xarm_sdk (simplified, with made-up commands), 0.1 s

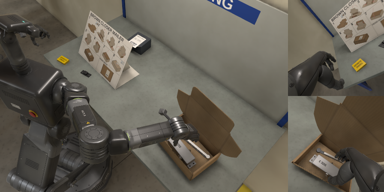R 94 -711 137, -12 7 -99, 85 -51 -14, 66, tips 15 6 124, 21 88 125, 4 87 125, -12 89 121, -27 89 109. L 374 277 163, 13 -5 -99, -93 34 -14, 49, tips 18 -9 123, 16 -91 125, 4 -56 109, -11 -42 94, -19 -36 75. Base. Camera -417 -738 1107, 55 24 -80, 40 -92 0
right.set_servo_cartesian([93.6, -711.1, 137.0, -172.1, 0.0, 58.7])
right.set_gripper_position(589)
right.move_thumb(15.0, 6.0, 124.4)
right.move_index(21.2, 87.7, 125.4)
right.move_middle(3.9, 87.4, 125.5)
right.move_ring(-12.3, 88.7, 121.1)
right.move_little(-27.0, 89.5, 108.7)
left.set_servo_cartesian([373.9, 277.3, 163.3, -171.9, 0.0, -110.3])
left.set_gripper_position(438)
left.move_thumb(17.6, -9.0, 122.7)
left.move_index(15.9, -90.7, 125.3)
left.move_middle(3.9, -56.2, 108.7)
left.move_ring(-10.6, -41.6, 93.8)
left.move_little(-19.4, -36.4, 75.3)
base.move(0.0, 0.0, 0.0)

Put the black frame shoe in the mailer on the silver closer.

right.set_servo_cartesian([93.8, -711.2, 136.8, -172.1, 0.0, 58.7])
right.set_gripper_position(591)
right.move_thumb(14.9, 5.1, 124.4)
right.move_index(21.2, 87.8, 125.5)
right.move_middle(3.9, 87.8, 125.2)
right.move_ring(-12.4, 89.2, 121.1)
right.move_little(-26.9, 89.4, 108.7)
left.set_servo_cartesian([374.1, 277.3, 163.4, -171.9, 0.0, -110.3])
left.set_gripper_position(850)
left.move_thumb(16.0, 10.9, 123.3)
left.move_index(21.1, -104.7, 124.4)
left.move_middle(3.4, -100.7, 126.0)
left.move_ring(-13.2, -100.8, 122.7)
left.move_little(-29.5, -95.4, 106.7)
base.move(0.0, -0.2, 0.0)
